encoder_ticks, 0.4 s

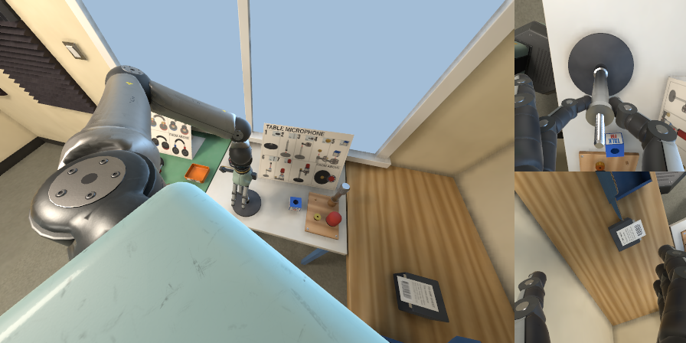R joints -3 130 -6 104 -70 36 20, 408 -536 473, 0 0 -100, 0 100 0, 126, tips 0 -75 145, 23 74 147, 0 74 147, -23 74 147. L joints 85 66 -115 122 -64 -17 -17, 370 316 153, -1 -1 -100, 94 35 -1, 15, tips 0 17 144, 23 -85 143, 0 -16 146, -23 -83 143. Torso joints 878. Base. Head 38 55. Camera 112 43 814, 45 36 -82, 62 -78 0
2016,3523,1985,3237,1254,2456,2277,126,0,-75,145,23,74,147,0,74,147,-23,74,147,3010,2796,739,3436,1315,1857,1855,15,0,17,144,23,-85,143,0,-16,146,-23,-83,143,878,0,0,2048,2484,2673

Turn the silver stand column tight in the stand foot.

2015,3524,1986,3237,1254,2457,2278,126,0,-75,145,23,74,147,0,74,147,-23,74,147,3038,2793,704,3439,1323,1860,1276,1,0,2,137,23,-89,140,0,9,134,-23,-79,145,878,0,0,2048,2482,2673
